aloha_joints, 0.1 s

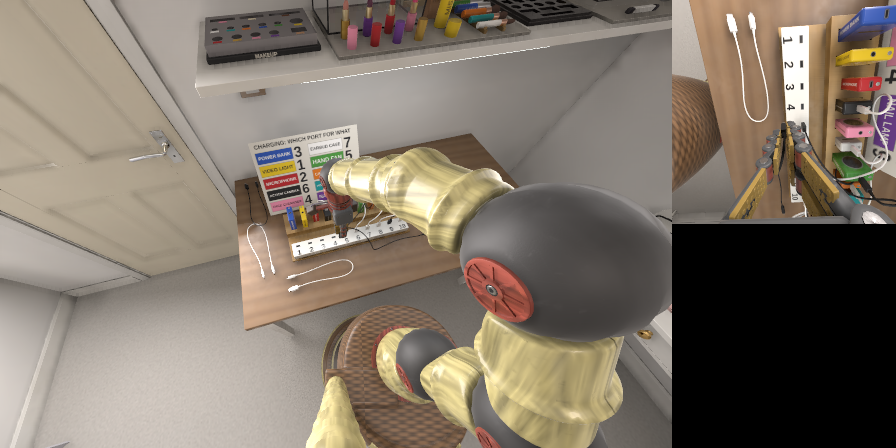R joints -27 -16 45 102 -5 50 105, 409 173 149, 1 -7 -100, 97 26 -1, 7. Torso joints 126. Base. Camera 42 193 821, 51 0 -86, 1 -100 0
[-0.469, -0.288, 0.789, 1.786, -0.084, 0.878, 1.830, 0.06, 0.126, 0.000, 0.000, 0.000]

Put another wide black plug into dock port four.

[-0.513, -0.193, 0.791, 1.699, -0.128, 0.875, 1.909, 0.00, 0.126, 0.000, 0.000, 0.000]
